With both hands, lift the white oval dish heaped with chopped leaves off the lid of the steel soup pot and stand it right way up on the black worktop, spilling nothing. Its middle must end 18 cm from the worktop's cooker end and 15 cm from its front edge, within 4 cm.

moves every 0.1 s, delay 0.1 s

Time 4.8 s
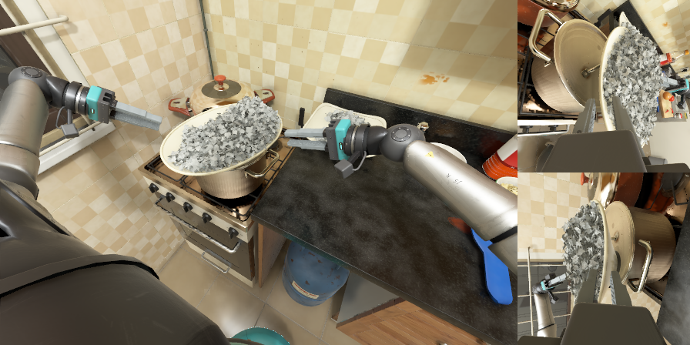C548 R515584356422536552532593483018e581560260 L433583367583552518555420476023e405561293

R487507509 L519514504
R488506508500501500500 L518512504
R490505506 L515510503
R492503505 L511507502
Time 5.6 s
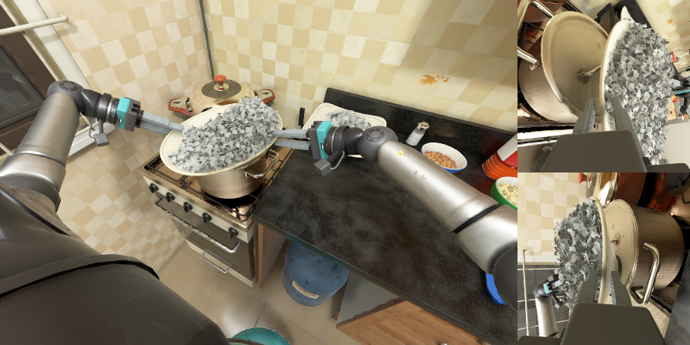C548 R508588360423535553531593483018e574561264 L443590369583552518555420476023e409566293

R500500500500500500482 L500499500500500501477
hold
R500500500
hold
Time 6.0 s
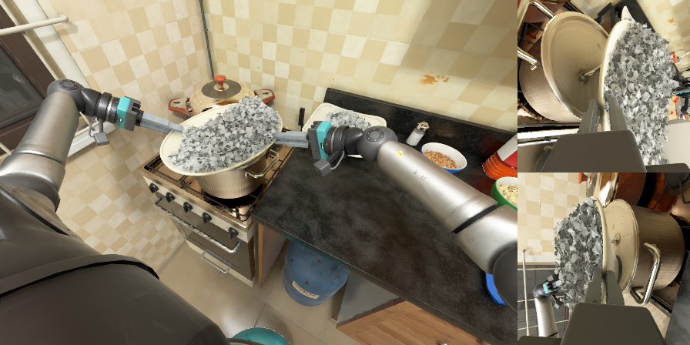C548 R508588360423536553531593483005e574561264 L443590369583553518556421476005e409566293

hold
hold
hold
hold
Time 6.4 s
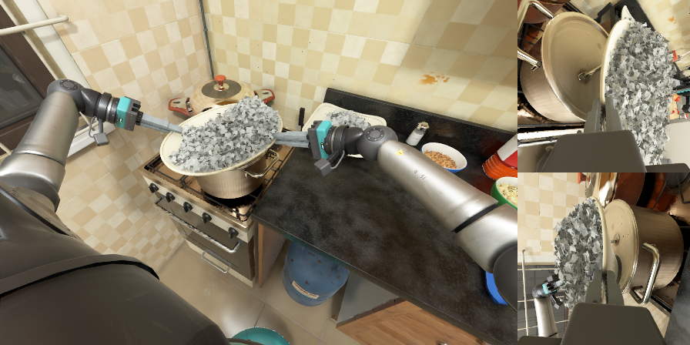C548 R508588361423536553532593483005e574561264 L443590369583553518556421474004e409566293

hold
hold
R500496500 L500496500
R500492500 L500492500
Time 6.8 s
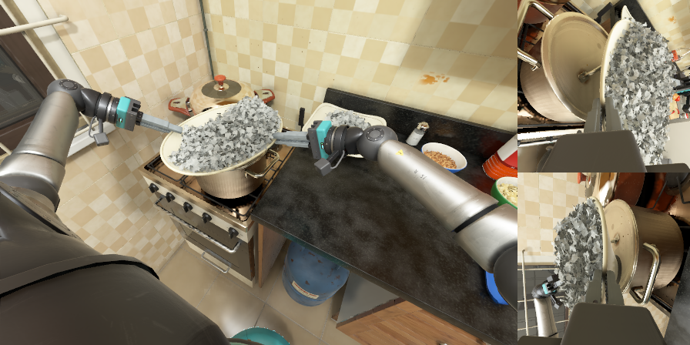C549 R508588360423536552532593482005e575561264 L443590369583554517556422474004e409566293

R500485500 L500486500
R500480500 L500481500
R500481499e506491501 L500482500
R500486499503500501500e506493500 L499486500
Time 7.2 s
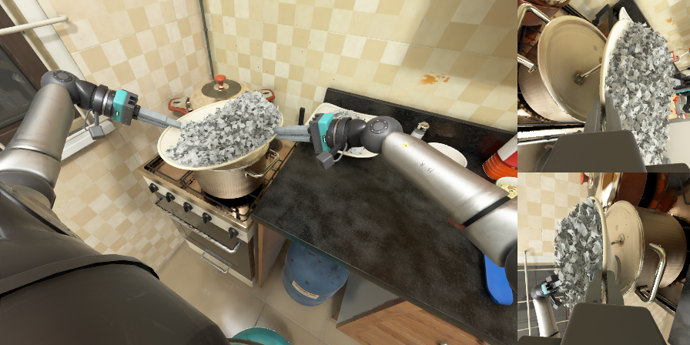C549 R508582360423537552532593481005e577557265 L443584369582554517557422475004e408564293

R500491499e503497500 L499491500
Re500501500 L500496499
hold
hold
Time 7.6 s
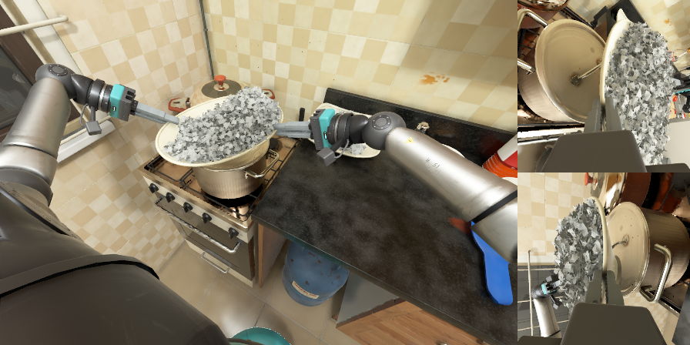C549 R508581360423536553532593482005e577556265 L443583369582554517557422474004e407563293

hold
hold
R500497499
R500496498
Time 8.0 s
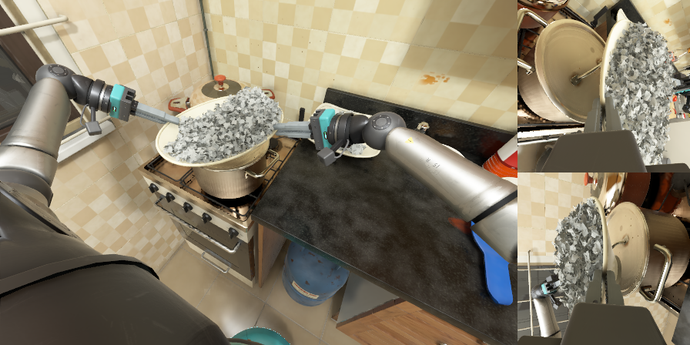C549 R508581360423536553532593482005e577556265 L443583369582554517557422474004e407563293

hold
hold
hold
hold
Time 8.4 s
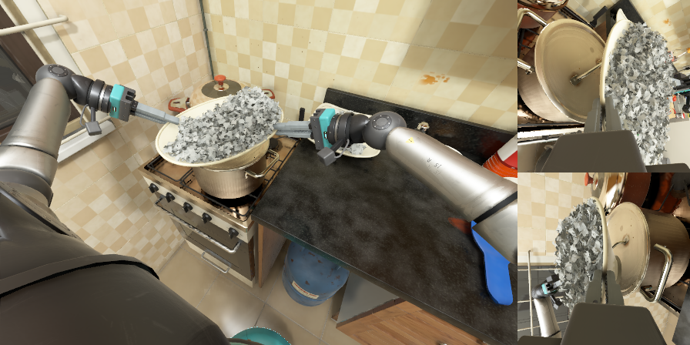C549 R508580360423536553532593482005e578556265 L443583369583554517556421474004e408563293

hold
R505498497 L505498498
R511498494 L511497495
R518497490 L517497492499500498500
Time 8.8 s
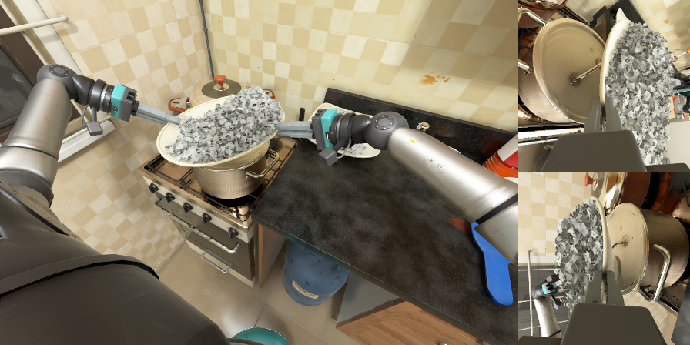C549 R510580359423536553532593482005e579556263 L445583368582554517557422474004e408565292

R522497487501501501500 L522497491499501498500
R528498483501502501500 L529498491499502498500
R532498480501503501500 L534498490500503498500
R535497477501505501500 L537497490500505498500
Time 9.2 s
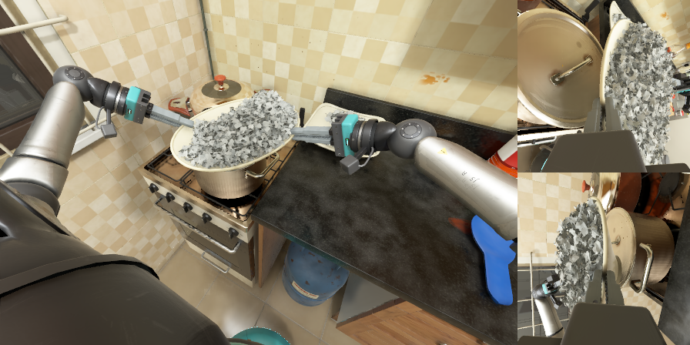C549 R522580353425536556531593481005e588556255 L457583364583554514556422472004e410569290

R535497475501506501500 L538496491499506498500
R535498474501507501500 L539497492499507498500
R535498474502507501500 L540497493500508498500
R534497473502508501500 L540496493500508498500
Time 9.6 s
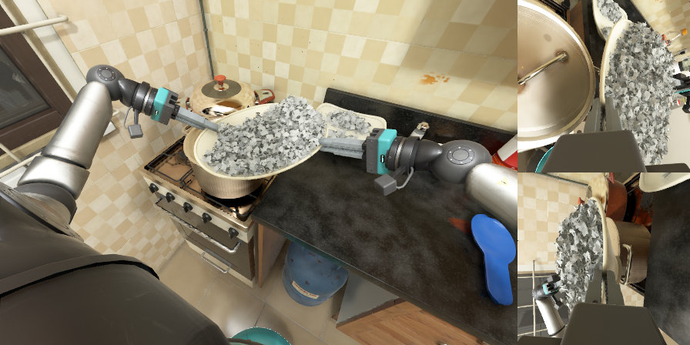C549 R537580343432536564529593478005e598556239 L473583361584554505552422466004e414571294

R534497473501508501500 L541496493499508498500
R534497472501508500500 L541497493499509498500
R534497473501508500500e513488462 L542497494499509498500
R534498473501508500500e510488463 L542498493499508498500
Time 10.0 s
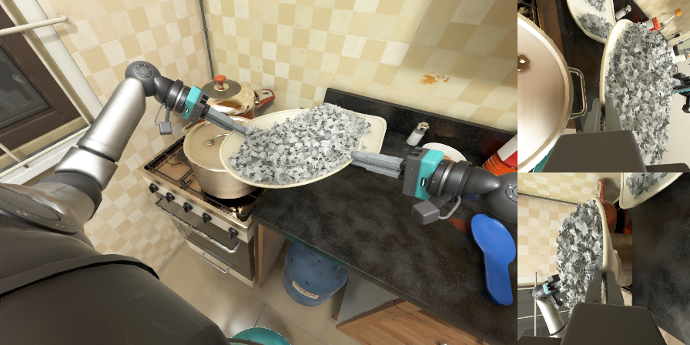C549 R552580331441536573525593474005e605552222 L491582358584554493547422460004e422572301

R533499474501507501500e506493463 L542499492499508498500
R533503475501507501500e502499465 L541502491499507498500
R533506477501506500500 L540505491500506498500
R532513479501504500500 L538511490500504498500
